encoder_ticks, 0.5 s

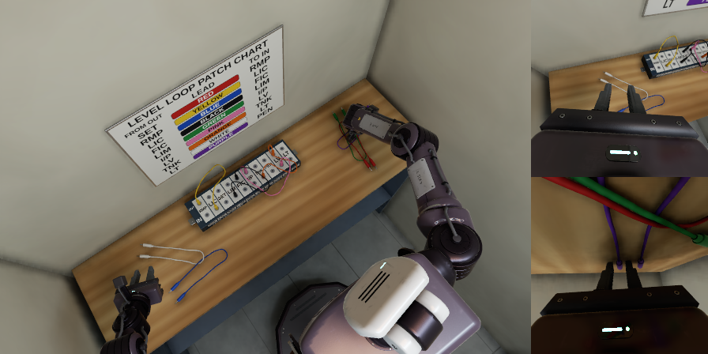R joints 75 34 -136 41 -46 -17 -171, 578 -584 16, 20 -67 -71, 96 28 1, 22. L joints 107 102 -117 118 -36 -3 -98, 496 386 236, 67 -24 -70, -34 -94 0, 29. Torso joints 860. Base. Camera 140 148 1319, 34 -17 -93, -57 -82 -5
2899,2438,500,2519,1527,1853,103,22,3261,3210,715,3393,1633,2009,931,29,860,0,0,2048

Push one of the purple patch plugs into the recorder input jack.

2896,2436,502,2513,1526,1862,99,3,3262,3207,715,3392,1633,2009,932,29,859,0,0,2048
